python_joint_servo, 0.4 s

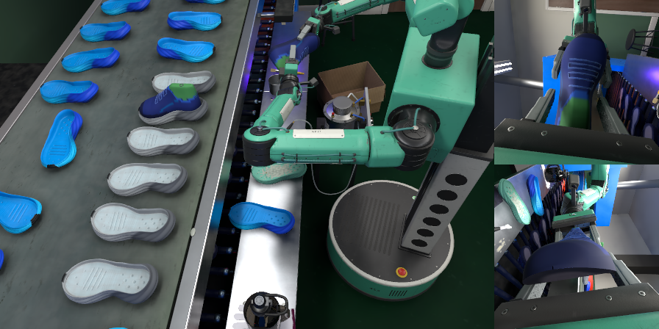R joints 86 77 -97 112 -2 43 -16, 534 -236 1041, 19 98 -8, -12 11 99, 90. L joints 91 20 -110 107 -72 -31 -117, 544 -176 1040, 24 -96 16, 12 -13 -98, 69. Torso joints 572. Base. Camera 151 981 1920, 32 -53 -78, -92 -38 -11
right.servo_j([1.506, 1.338, -1.686, 1.954, -0.036, 0.749, -0.288])
right.gripper.move(0.090)
left.servo_j([1.593, 0.357, -1.925, 1.867, -1.261, -0.535, -2.036])
left.gripper.move(0.069)
torso.move(0.572)
base.move(0.000, 0.000, 0.000)

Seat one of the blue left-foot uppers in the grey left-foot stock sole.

right.servo_j([1.500, 1.337, -1.682, 1.955, -0.023, 0.753, -0.300])
right.gripper.move(0.080)
left.servo_j([1.595, 0.349, -1.922, 1.864, -1.245, -0.531, -2.046])
left.gripper.move(0.044)
